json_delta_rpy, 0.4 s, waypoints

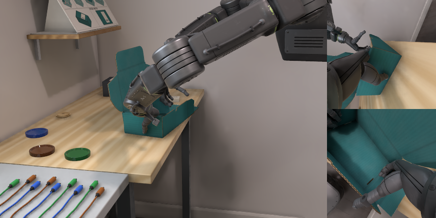R 516 -166 846, -47 -6 -88, 87 11 -47, 75, tips 39 -23 95, 18 64 105, 8 66 101, -8 62 105, -23 57 91. L 538 52 804, 39 -25 -89, 20 96 -18, 3, tips 14 -28 104, 18 -44 106, 6 -44 104, -10 -43 102, -22 -45 92. Base. Camera 20 1153 1221, 37 -89 -28, -93 -37 -3

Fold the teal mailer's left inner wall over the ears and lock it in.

{"right": {"position": {"x": -8.9, "y": 10.1, "z": -20.1}, "rotation": {"roll": -1.5, "pitch": 12.9, "yaw": -5.9}, "thumb": {"thumb_x": 0.5, "thumb_y": -0.5, "thumb_z": -0.3}, "index": {"index_x": -0.4, "index_y": 0.6, "index_z": 0.4}, "middle": {"middle_x": 0.5, "middle_y": -0.6, "middle_z": -0.1}, "ring": {"ring_x": 0.2, "ring_y": 0.5, "ring_z": 0.2}, "little": {"little_x": 0.1, "little_y": 0.4, "little_z": 0.0}}, "left": {"position": {"x": -0.3, "y": -0.1, "z": -3.3}, "rotation": {"roll": -0.3, "pitch": 0.0, "yaw": 0.2}, "grip": 0.00, "thumb": {"thumb_x": 5.8, "thumb_y": -41.0, "thumb_z": -26.5}, "index": {"index_x": -3.1, "index_y": 24.4, "index_z": -14.2}, "middle": {"middle_x": -1.4, "middle_y": 10.2, "middle_z": -6.4}, "ring": {"ring_x": 1.1, "ring_y": 9.5, "ring_z": -5.4}, "little": {"little_x": 2.2, "little_y": 3.2, "little_z": -1.2}}}
